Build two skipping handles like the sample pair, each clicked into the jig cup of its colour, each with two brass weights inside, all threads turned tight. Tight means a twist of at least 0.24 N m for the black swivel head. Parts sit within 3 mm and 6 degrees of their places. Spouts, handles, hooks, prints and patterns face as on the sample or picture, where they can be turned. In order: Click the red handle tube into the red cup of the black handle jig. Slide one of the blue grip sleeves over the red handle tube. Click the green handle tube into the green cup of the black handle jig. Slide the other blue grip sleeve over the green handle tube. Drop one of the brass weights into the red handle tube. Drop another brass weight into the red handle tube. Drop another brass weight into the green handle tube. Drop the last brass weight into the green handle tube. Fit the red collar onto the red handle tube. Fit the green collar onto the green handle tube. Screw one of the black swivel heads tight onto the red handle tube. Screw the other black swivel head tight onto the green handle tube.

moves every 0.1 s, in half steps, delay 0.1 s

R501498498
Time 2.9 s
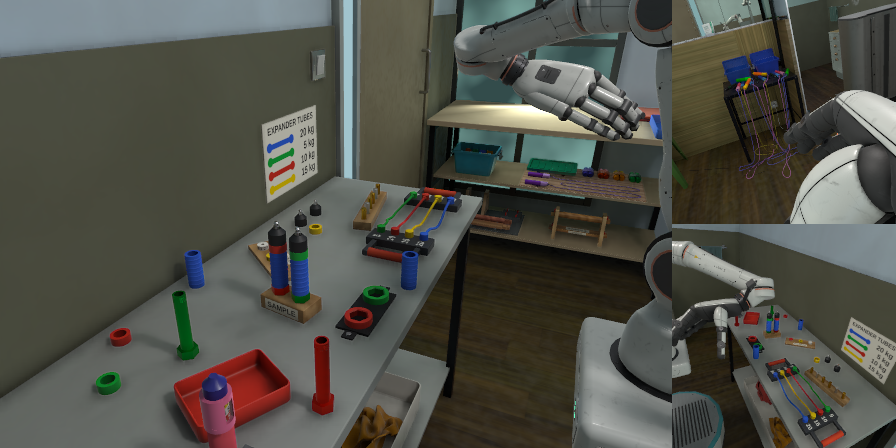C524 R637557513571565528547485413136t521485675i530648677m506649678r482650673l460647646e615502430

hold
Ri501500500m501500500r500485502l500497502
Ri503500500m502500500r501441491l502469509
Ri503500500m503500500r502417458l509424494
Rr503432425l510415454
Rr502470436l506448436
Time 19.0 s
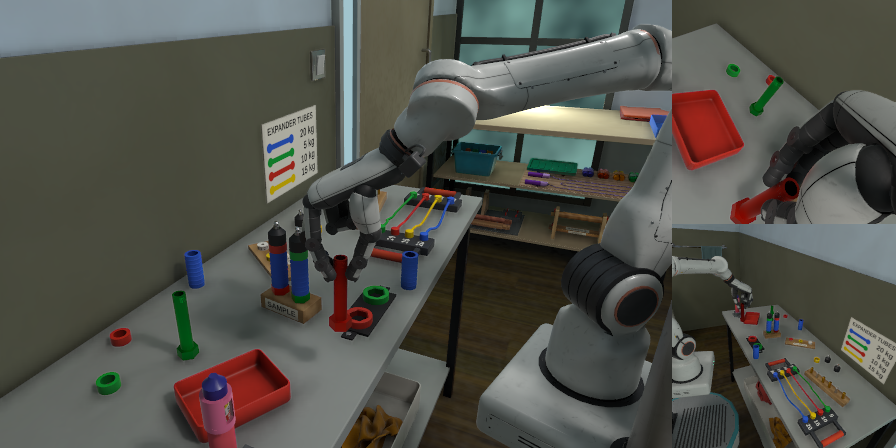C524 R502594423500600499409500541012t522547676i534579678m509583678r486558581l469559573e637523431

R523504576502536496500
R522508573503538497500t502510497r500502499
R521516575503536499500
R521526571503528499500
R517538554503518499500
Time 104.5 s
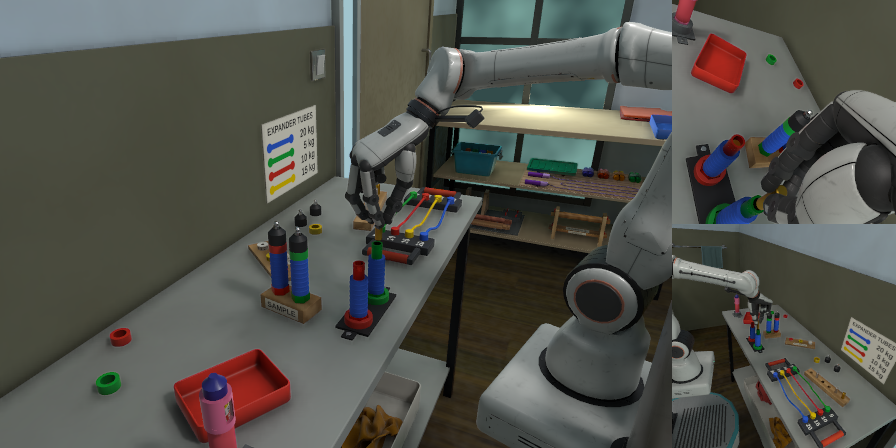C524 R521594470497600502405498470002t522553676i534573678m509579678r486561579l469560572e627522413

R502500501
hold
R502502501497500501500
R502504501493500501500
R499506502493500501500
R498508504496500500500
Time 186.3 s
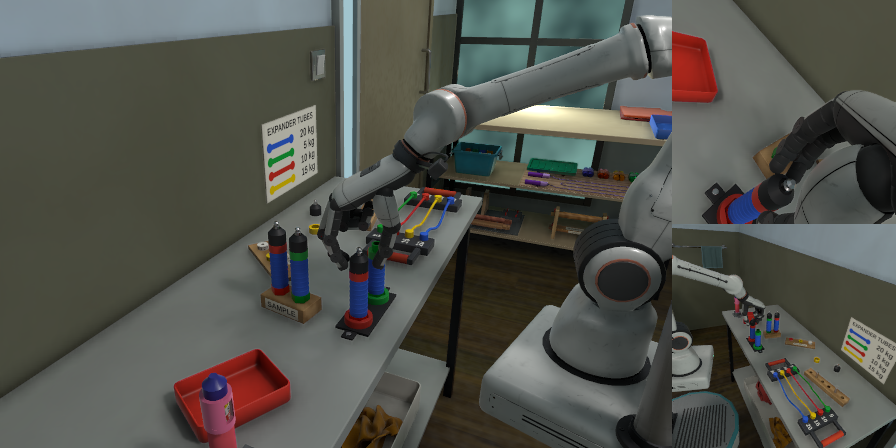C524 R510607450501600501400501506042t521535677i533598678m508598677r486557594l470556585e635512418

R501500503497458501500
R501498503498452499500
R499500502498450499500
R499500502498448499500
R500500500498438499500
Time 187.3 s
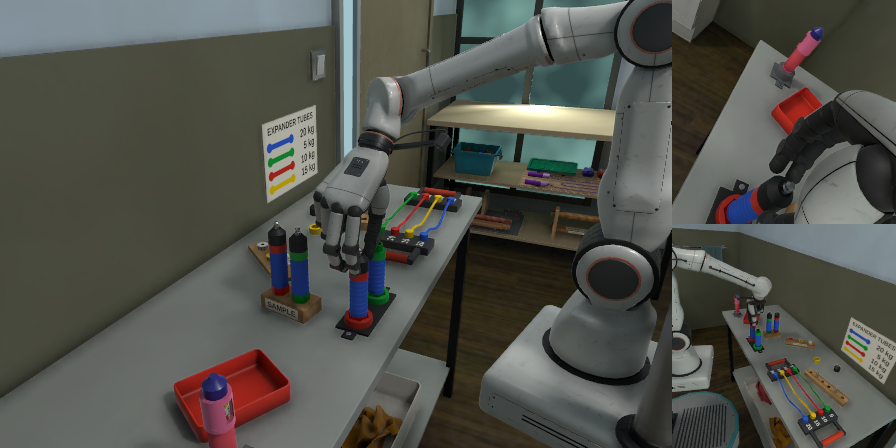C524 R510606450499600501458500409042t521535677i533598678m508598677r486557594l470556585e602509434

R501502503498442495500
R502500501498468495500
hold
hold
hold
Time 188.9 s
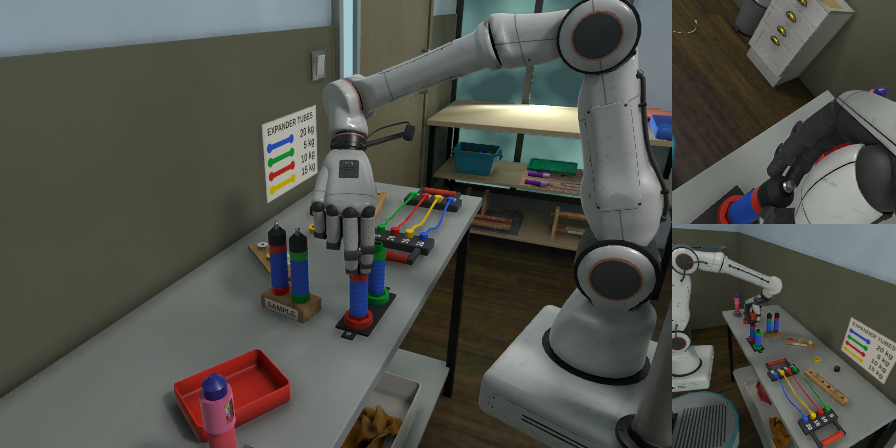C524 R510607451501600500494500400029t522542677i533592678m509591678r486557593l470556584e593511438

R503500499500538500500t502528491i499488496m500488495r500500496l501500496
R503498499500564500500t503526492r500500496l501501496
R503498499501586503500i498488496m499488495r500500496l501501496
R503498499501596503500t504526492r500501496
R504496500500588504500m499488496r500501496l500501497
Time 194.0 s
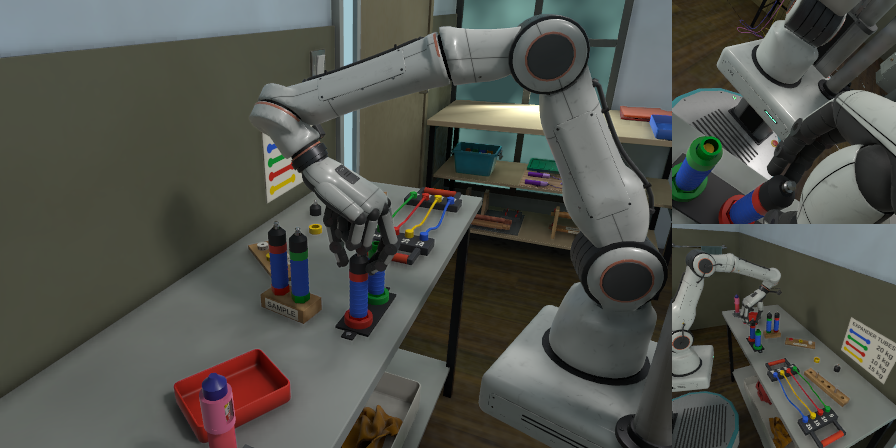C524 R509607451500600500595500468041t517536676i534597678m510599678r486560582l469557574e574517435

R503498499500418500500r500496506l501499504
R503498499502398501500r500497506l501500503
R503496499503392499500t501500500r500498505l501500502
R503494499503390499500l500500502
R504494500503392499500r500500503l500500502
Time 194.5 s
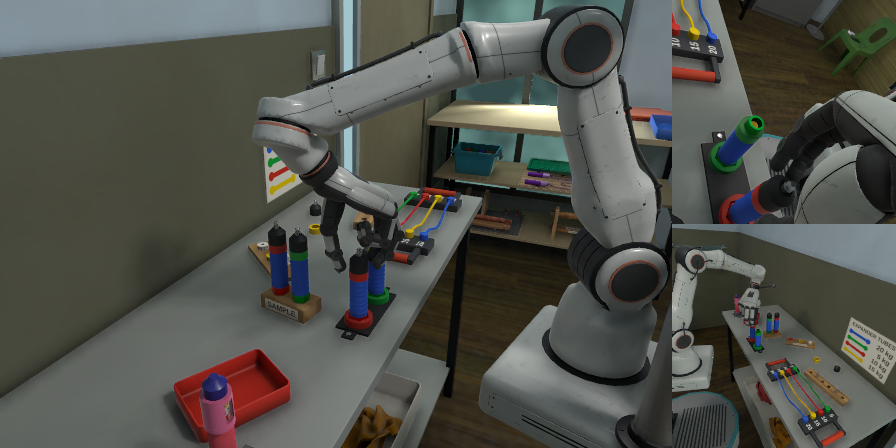C524 R509607450500600499583501555046t521532676i534600678m509600678r486556591l470556580e584513427

R505494498502394501500l500500502
R505496498502392501500r500501502l501500502
R506496501502394501500r500501502l501500503
R506496501502394501500
R504496500501392503500
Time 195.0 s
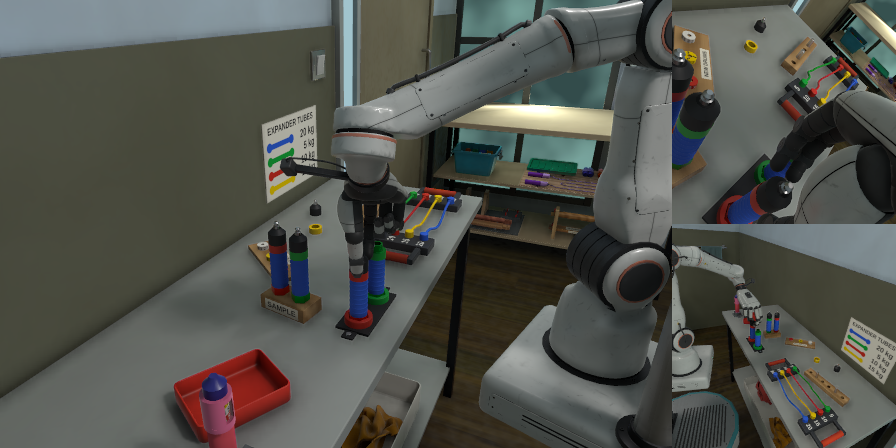C524 R510606450501600500496500600046t521533676i534600678m509600678r486557594l470556584e614509427

R504496502501400503500
R505494502501406503500
R504494502501420503500
R503496503500438504500
R501498503498464504500
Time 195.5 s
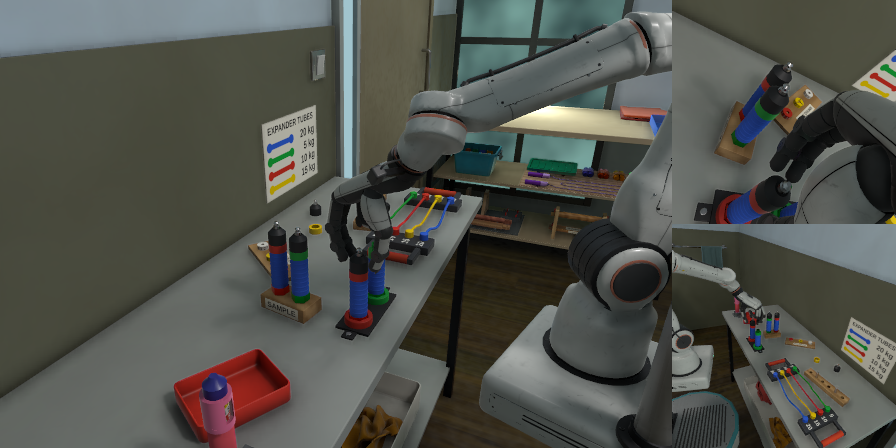C524 R511606450501600500425501566046t521533676i534600678m509600678r486557594l470556584e638512425

R501498503499488502500
hold
hold
R502484501t501496500i500504500m500504499
R501466503
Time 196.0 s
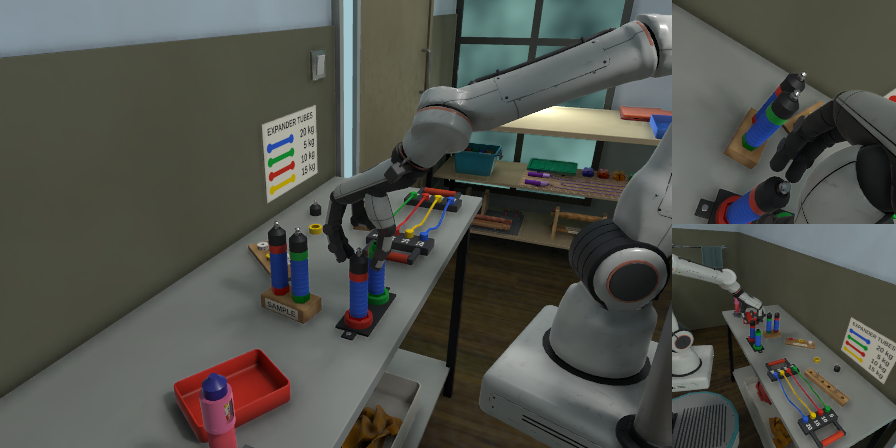C524 R511604451500600500421500562048t521532676i534601678m509601678r486557594l470556584e639513425

R501450513m500503500
R498446530499500502500
R490456561502500505500
R487472588504500506500
R486486604505502509500
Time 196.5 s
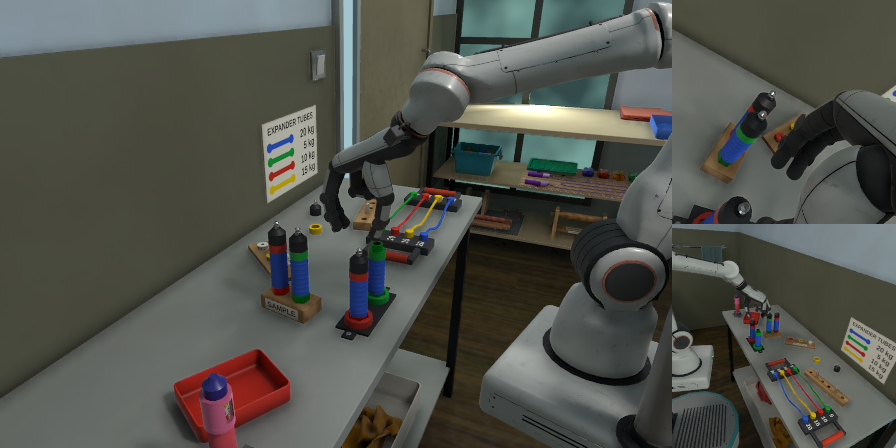C524 R508593463497600500421498561054t522529676i534604678m509604678r486557594l470556584e638513420

R485492607506502511500
R487496608508502512500
R486498605510502511500
R487502608512504512500
R485504607512504512500
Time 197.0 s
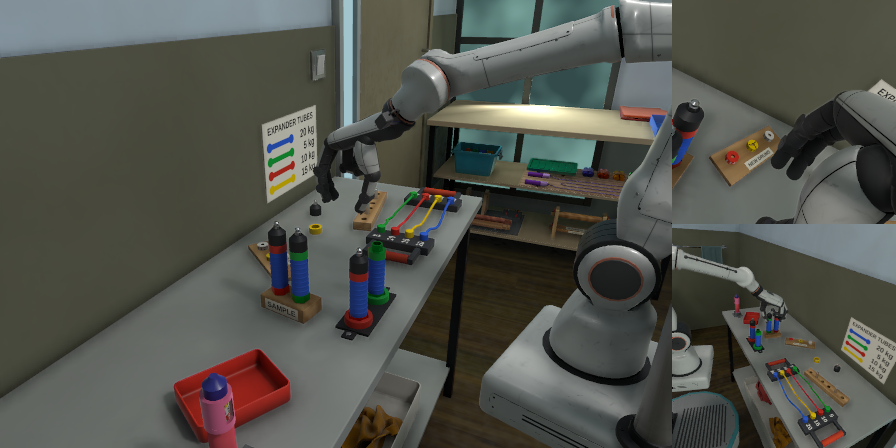C524 R503592492488599506423487562054t522529676i534604678m509604678r486557594l470556584e626510419

R485506607513504510500
R486510605511504509500
R487512606511504509500
R486512605510502507500
R484514605508502501500
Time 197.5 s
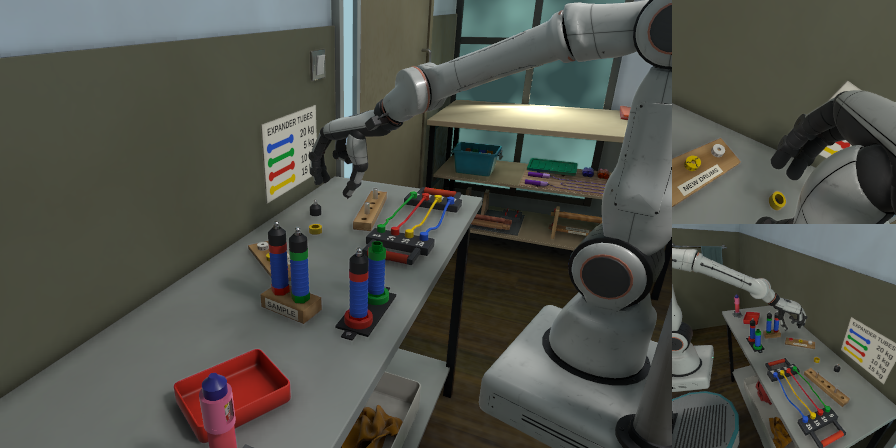C524 R498594521481597514425476562054t522529676i534604678m509604678r486557594l470556584e611509428

R484516605505504498500
R483518606500504496500
R481520606497504492500
R480524607495502491500
R482528604493502490500
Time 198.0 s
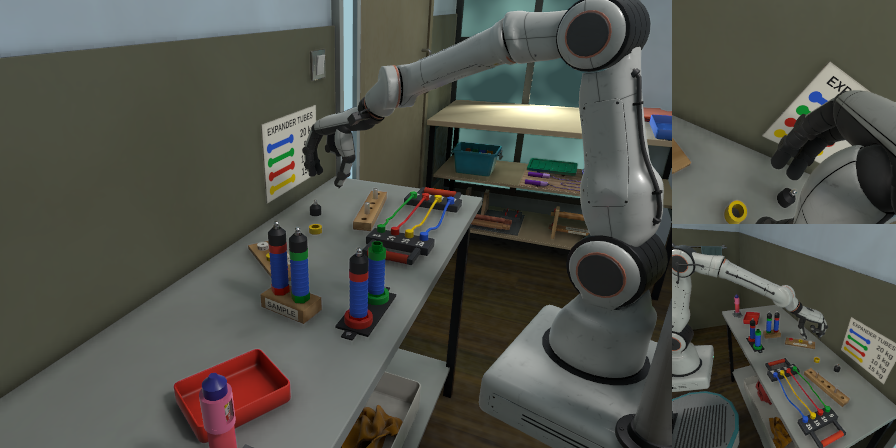C524 R493599550487598512425483564054t522529676i534604678m509604678r486557594l470556584e594513449

R482532604493504490500
R482534599493504492500
R481540597493502492500
R482548593493502492500
R485554577494502493500
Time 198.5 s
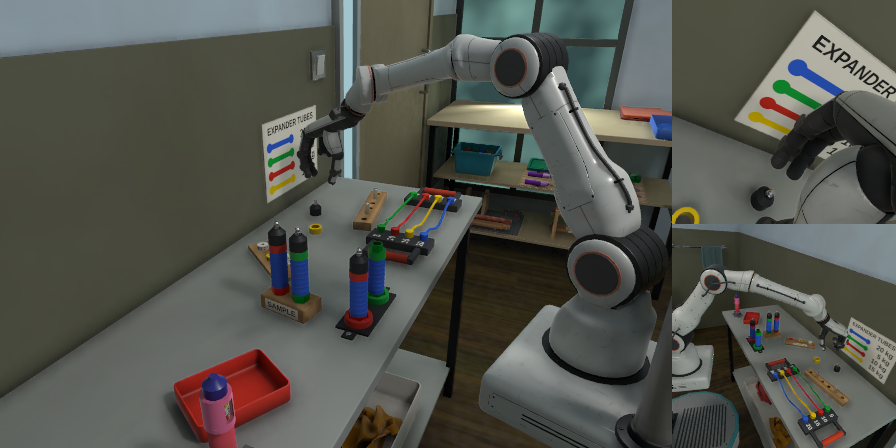C524 R489610577497600502425496566054t522529676i534604678m509604678r486557594l470556585e579530474

R489556559495502496500
R492552538
R494548524500500500500
R498534510
R499524502
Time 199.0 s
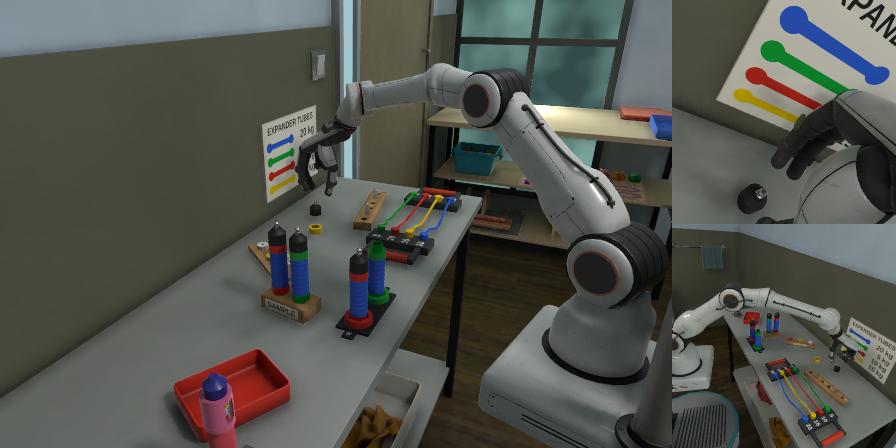C524 R487624587500600499425501567054t522529676i534604678m509604678r486557594l470556585e573542485

R501510498
hold
hold
hold
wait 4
R495506498t500505500i500496500m500495500
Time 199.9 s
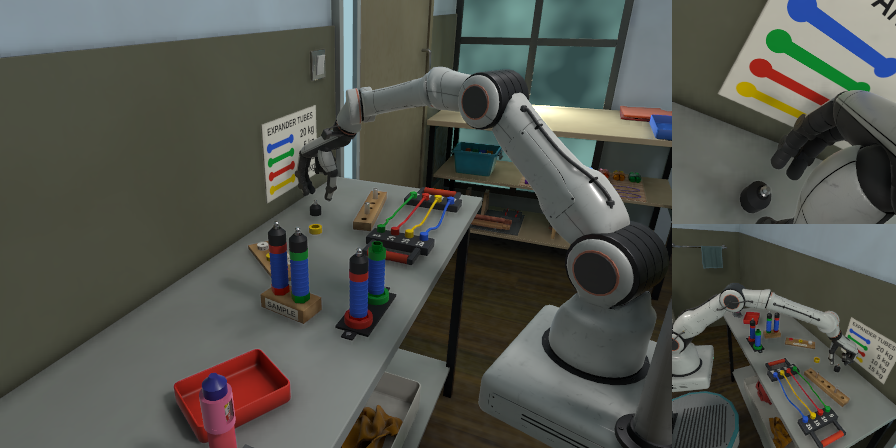C524 R487625587500600499425500567054t522529676i534604678m509604678r486557594l470556585e573542485

R489518500
R491532500t500505500i500496500m500495500
R496540500t500504500i500496500m500495500
R498536499m500495500
R499530497t499503500i500496500m500495500
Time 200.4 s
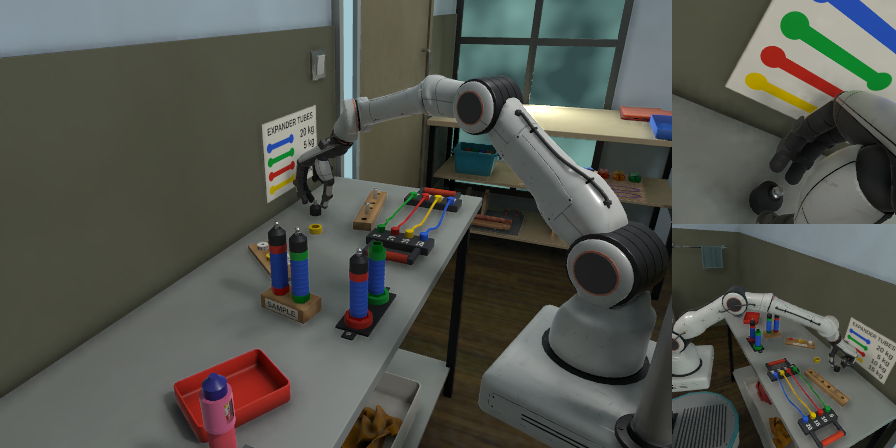C524 R485633587500600499425500567040t522535676i534598678m509596678r486557594l470556585e571545486

R501520498t499503500i500496500m500495500
R501512498t500503500m500495500
Rt500504500i500496500m500495500
Rt500504500i500496500m500495500
Rt500499500m501500500
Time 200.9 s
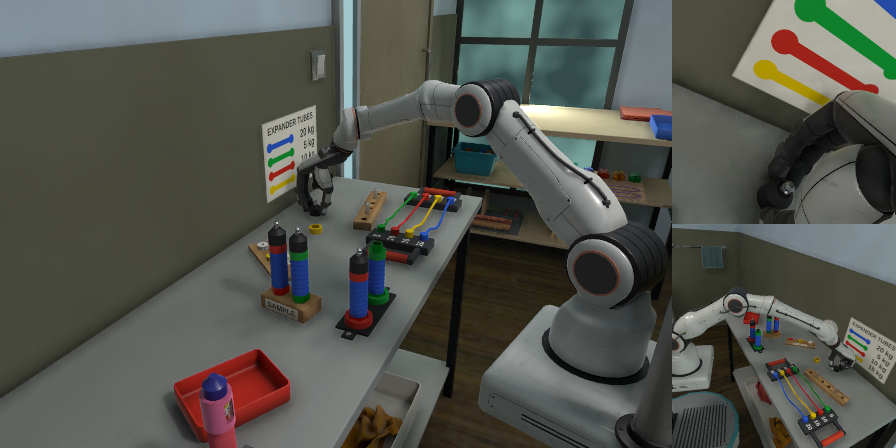C524 R485637587500600499425500567030t521539677i534592678m509589678r486557594l470556585e571546487

Ri500496500m500500499
Ri500496500
R503496499i500496500
R503492499t500504500i500501500m500499500r500500499
R501480498t501509498i499500499m500497499r500500496l500500497
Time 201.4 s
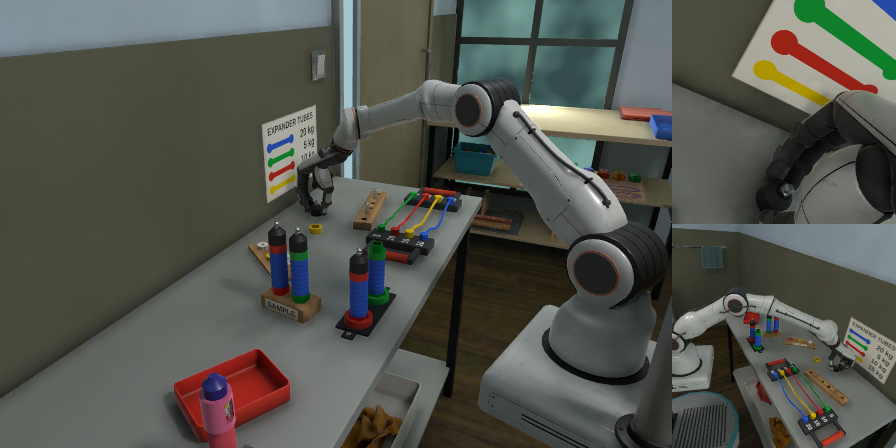C524 R485636587500600499425500567030t521538677i534589678m509589678r486557594l470556584e571546487

R502466496t501506499m500498500l501500496
R504444486500498500500i500497499m500497499r500500496
R510430474500492500500t500504499r500500496l501501496
R516422450500482500500t500506499i500496500m500496499r500500496
R522428431500474500500t500507499r500500496l500501497
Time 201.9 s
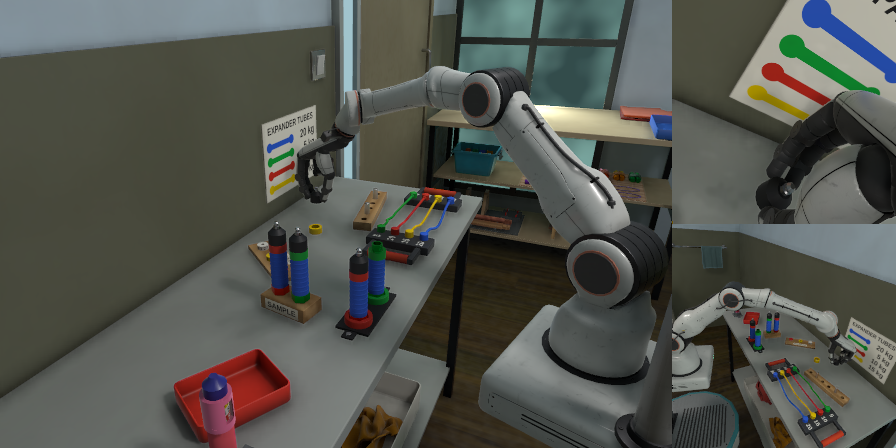C524 R487621581499600500421500561028t522539676i534589678m509588678r486557587l470557578e575538481

R525440426500468500500t500508499i499496499m500496499r499501496l500501497
R526454428498464499500t500509498i499495498r499501496l500501497
R524464427496462498500t500510498m500495498r500501496l500501497
R523466429496462498500r500501497l500501497
R523470429498460499500i499496499r500502498l500501498
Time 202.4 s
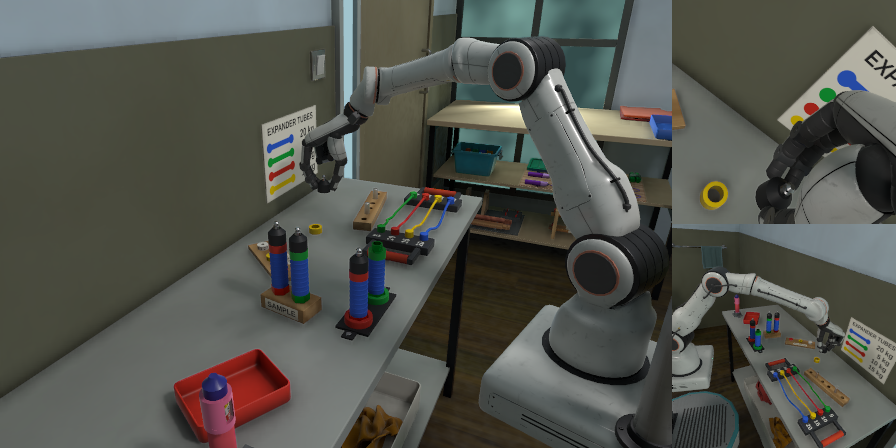C524 R493609561499600501405499533027t521540677i534589678m509588678r486558582l469558574e583525470

R524472427498460499500
R525474426496462498500r499502498l500501499
R525476426496462498500
R525478426496460498500
R526480424496460498500
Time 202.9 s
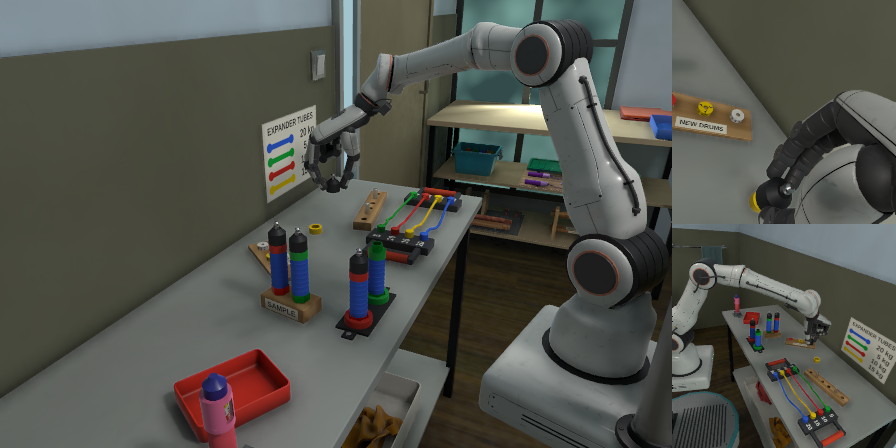C524 R500601540499600502400499492027t521540677i534589678m509588678r485560579l468560572e589519462

R524482423496462498500
R523484425496462498500
R524484423496460498500
R526486424496460498500
R525486426496462498500
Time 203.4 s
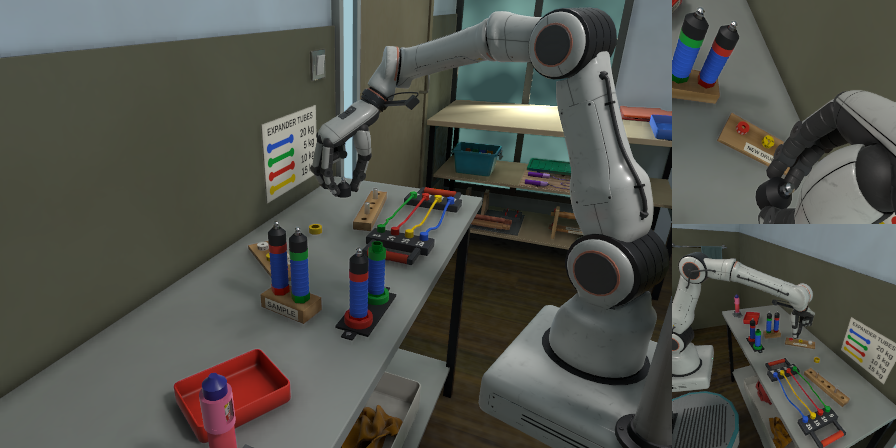C524 R506597519498600501409499458027t521540677i534589678m509588678r485560579l468560572e593515455

R526488424496462498500
R526490422496460498500
R526490422496460498500
R524492423497462497500
R524494421497462497500
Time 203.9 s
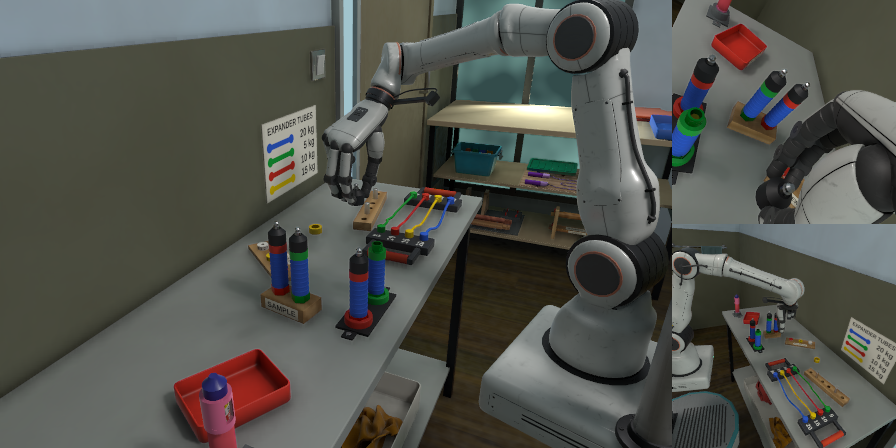C524 R512595500498600501428499431027t521540677i534589678m509588678r485560579l468560572e597512447

R526496417496462498500
R529500410496464498500
R529504412497472497500
R526508417497480497500
R521516433496488498500
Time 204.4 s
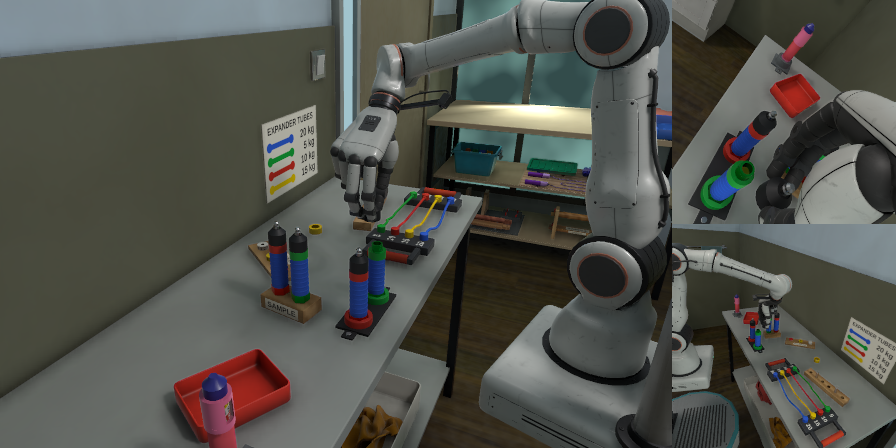C524 R519596475499600500451500413027t521540677i534589678m509588678r485560579l468560572e603510437

R517522453496494498500
R511524476
R504522491
R501512498
hold
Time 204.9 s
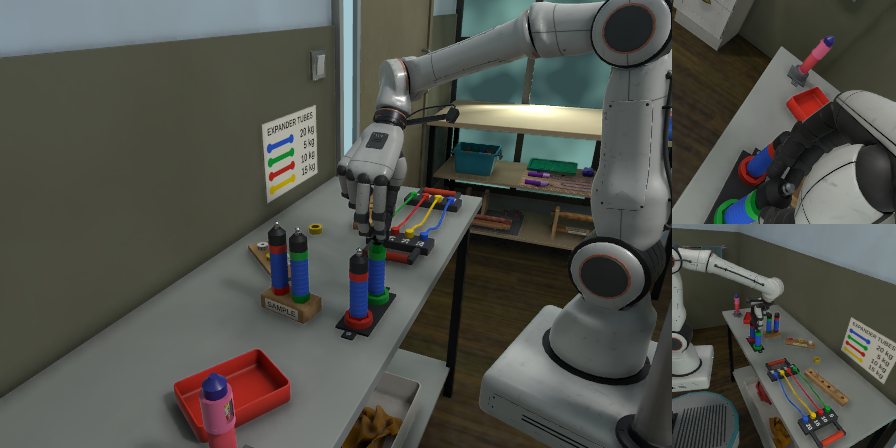C524 R521601471500600499453499412027t521540677i534589678m509588678r485560579l468560572e605509435

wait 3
R502500501
hold
R502500501
hold
hold
R503500499502498505500
R501502498504498511500
R501502498504500511500
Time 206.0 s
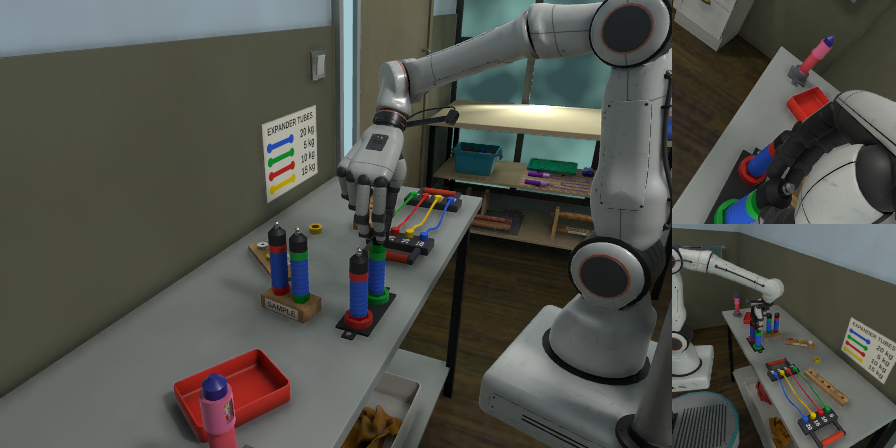C524 R521601471497600500454498411027t521540677i534589678m509588678r485560579l468560572e606509434

R501502498503502508500
hold
hold
R502498501
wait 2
R501500498
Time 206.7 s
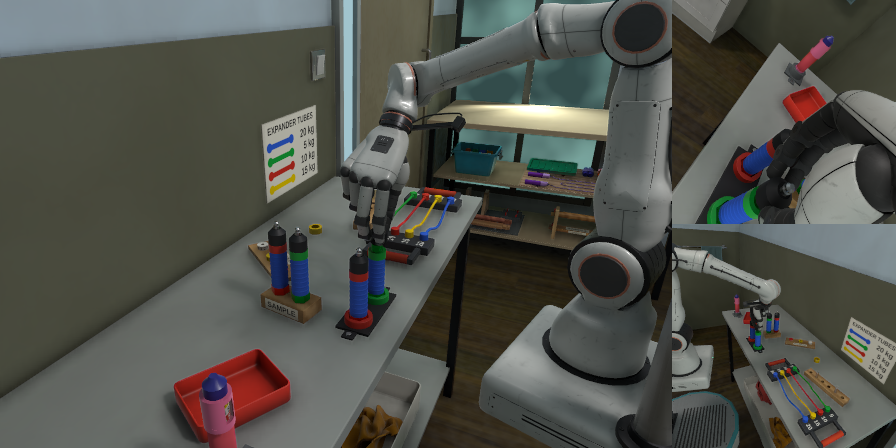C524 R520602471492600502453498412027t521540677i534589678m509588678r485560579l468560572e607509432

R499502497
hold
R500502500
R498506499
R496508498
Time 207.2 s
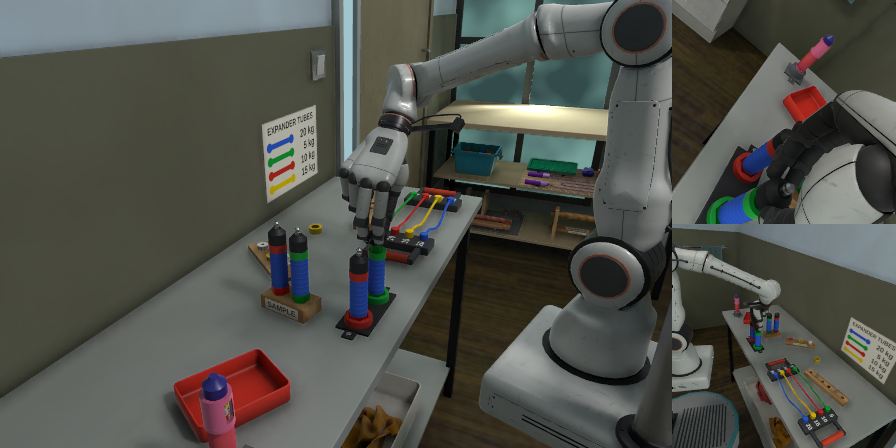C524 R520603470492600502453498412027t521540677i534589678m509588678r485560579l468560572e607509433

R498508499
R503508499
hold
hold
hold
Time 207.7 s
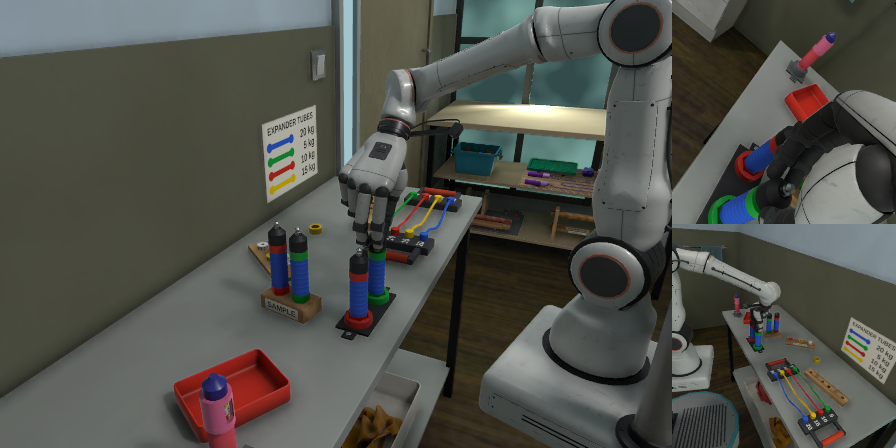C524 R520605470493600502453498412027t521540677i534589678m509588678r485560579l468560572e606509433

R502502501t500511497m499494498r500501500
R504504502t500514496i499494498m499493497
R504504502500506500500
R502504501500516500500t501515497i499493499m500492497
R502502501502526501500
R502502501502532501500
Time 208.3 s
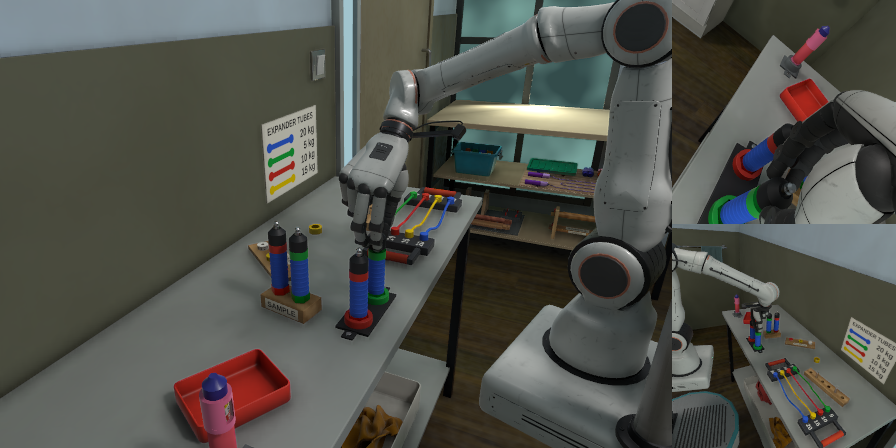C524 R520605470493600502443498418026t521540677i534588678m508588677r486561580l468560572e609509431

R502504501500534500500
R502504501500534500500
R504504502502534501500
R504504502501534503500
R502504501501534503500
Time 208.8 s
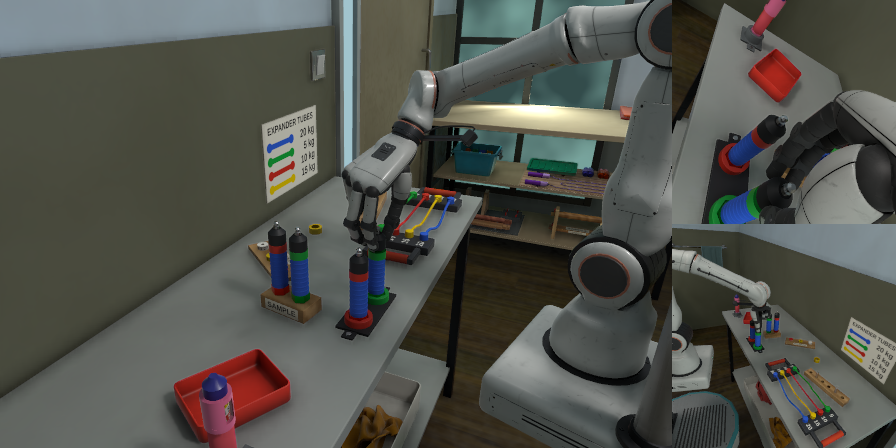C524 R520605470494600504419498442026t521541677i534588678m509588678r486561580l468560572e617509423

R502504501502534501500
R502502501502534501500
R502504501502534501500
R502504501500528500500
R504502502500520500500
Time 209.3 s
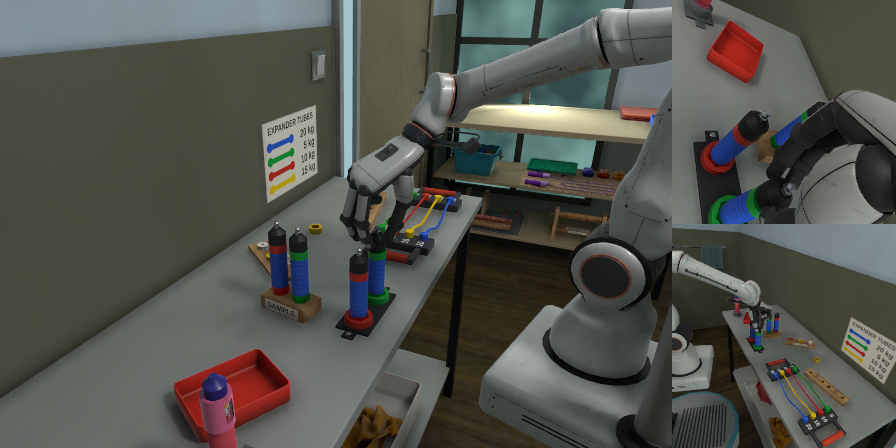C524 R520605470496600506406498466026t521541677i534588678m509588678r486561580l468560572e624510416

R504502502502512501500
R502504501502504501500
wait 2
R504502502t501507499i500496499m500496499
Rt499500500i500499500m500499500
Rt500499500i500501500m500501500
R505502502t500498500i499502500m500501500
Rt500498500i499502500m500502500
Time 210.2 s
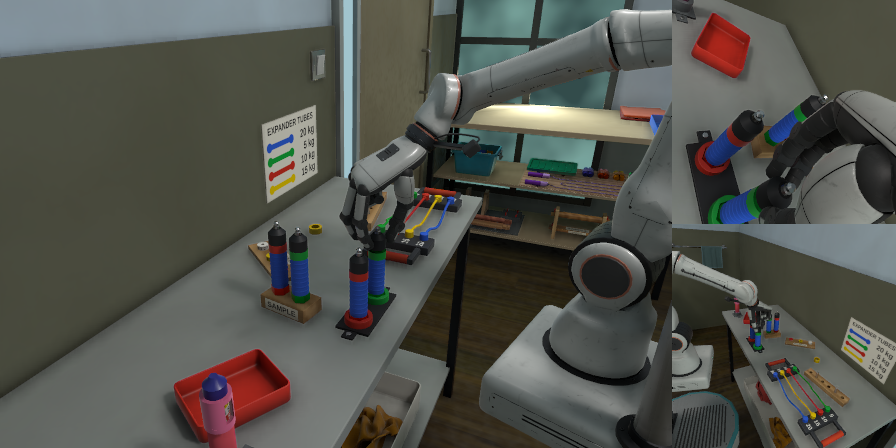C524 R520605470496600507404498471029t521539677i534590679m509590678r486561580l468560572e626510415

R502502501498500499500t500497500i500502500m500502500
R500500504492500494500t500495500i500508499m500507499r500497504l501498504
R499500506486496492500t501497500i500508499m500508499r500496505l500498504
R498500504490478493500i500504500r500498509l501497508
R499500502497454497500m500501500r500499505l501499504
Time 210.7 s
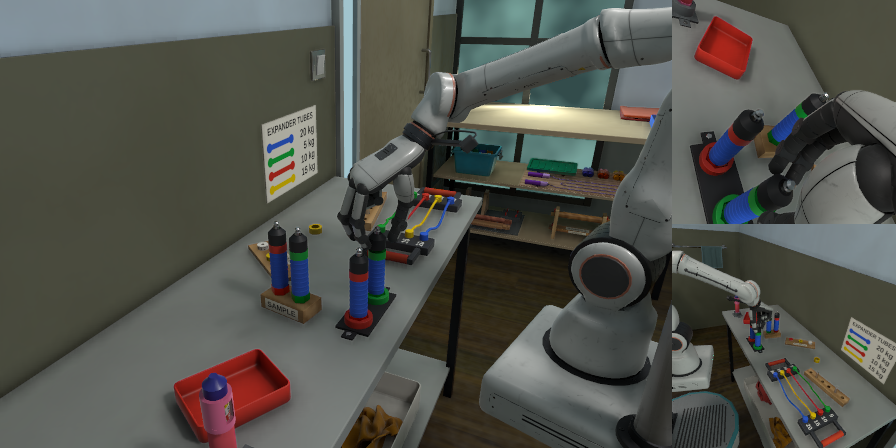C524 R520606471500600500406500467043t521535677i534599678m509598677r486558584l468558576e620509420

R500500500501432498500i500498500r500500503
R500500500498416499500r500500503l501500502
R499500502498406499500
R497500501499404497500r500500503l500500502
R498500499499418497500r500500503l500500502
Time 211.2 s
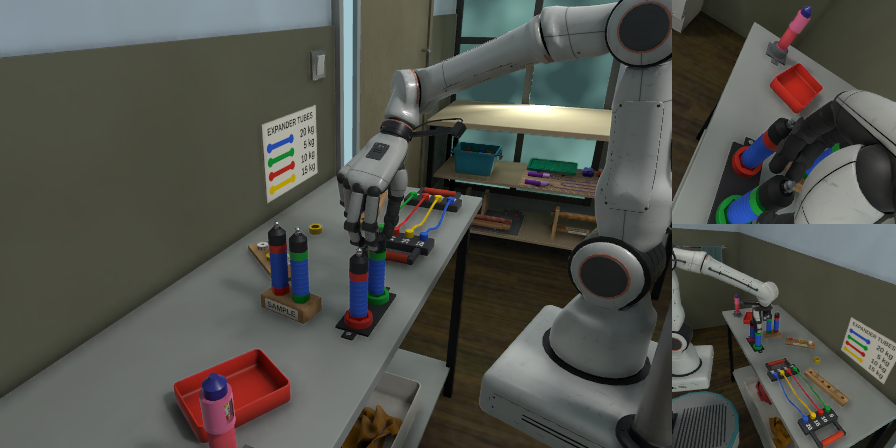C524 R520605471499600501452500412042t521535677i534598678m509598678r486557591l470556581e602510437

R500500500497440497500l500500502
R500500500497466497500
R500500500499488497500l501499501
Rl501499501
R503498499
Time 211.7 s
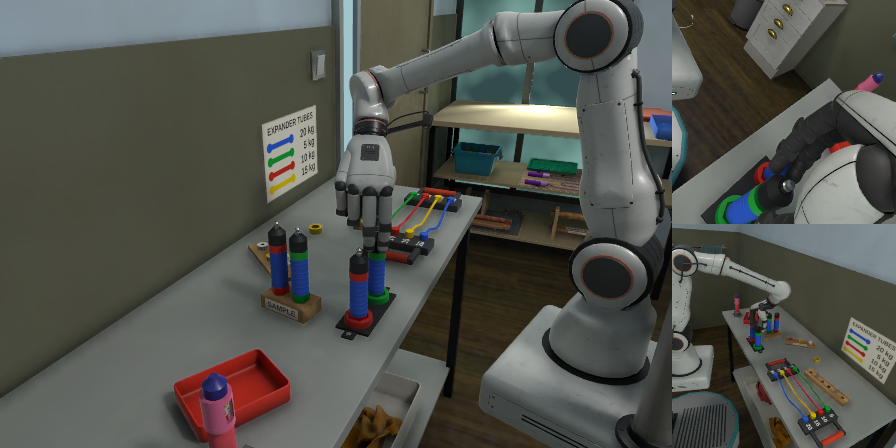C524 R520605471500600500488500401042t521535677i534598678m509598678r486557593l470556584e595512442

hold
hold
R503500499t500506500i500495500m500496501
hold
Rt500506500i500495500m500495500
Rt500505500i500495500m500494500
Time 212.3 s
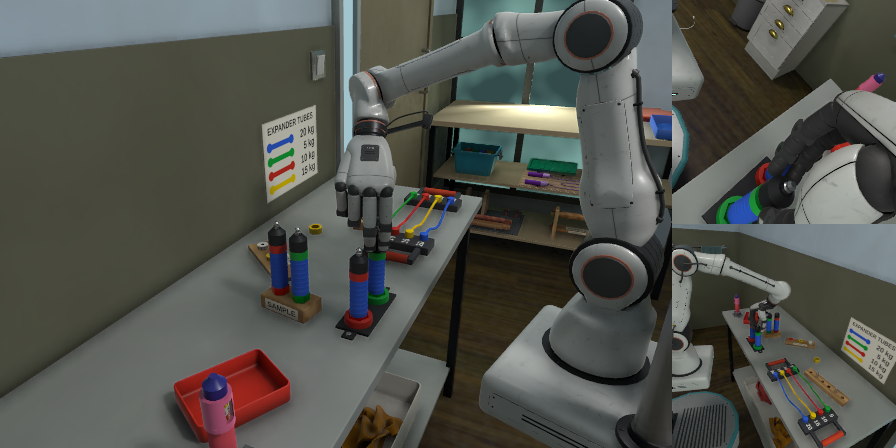C524 R520606471500600500488500401032t521540677i534593678m509594678r486557593l470555584e595512442

Rt500500499i500495500m500494500
Ri500498500m500494500
Rt500505499i500498499m500499499
R502500501500504500500t501513498i499496499m500497498r500500497l500501498
R502500501500524500500t501516497i499494498m500495497r500500496l501501496
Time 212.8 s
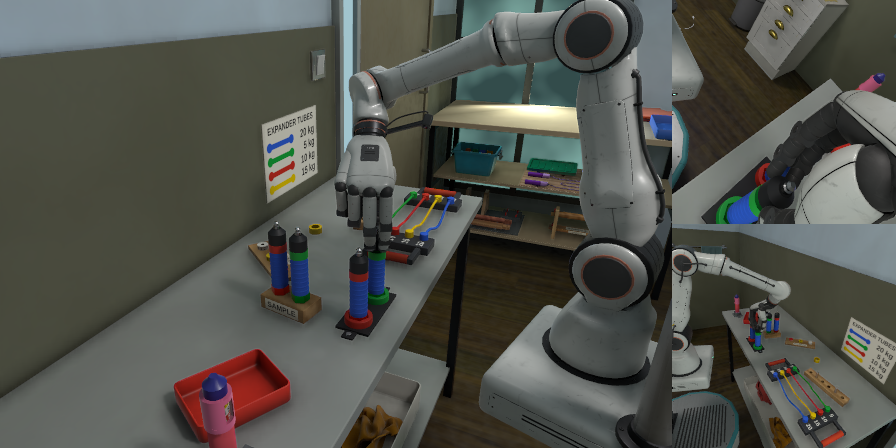C524 R520606471500600500487500401027t521542677i534590678m509590678r486557593l470556584e595511442

R502500501500550500500r500500496
R503500499502578501500t501514496i499492498m500493497r500500496l501501496
R504498500501598503500t502516496r500500496l501501497
R504498500501598503500r500501496l500501497
R504498500501594503500r500501496l500501497
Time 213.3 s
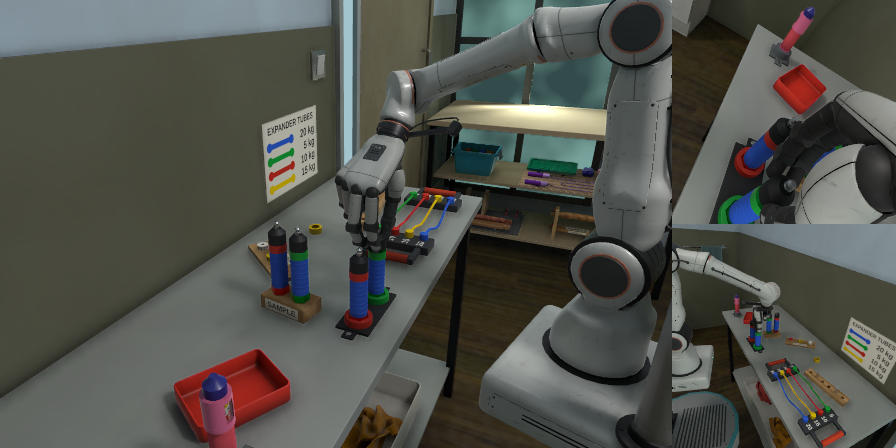C524 R520606471502600499419501442026t521543677i534590678m509590678r486558586l470558577e610509429

R504498500503584503500t502515496r500501496l500501497
R504498500503570503500
R502498501503564503500m500492497r499501497l500501497
R502498501504558502500
R502498501504550502500r500502498
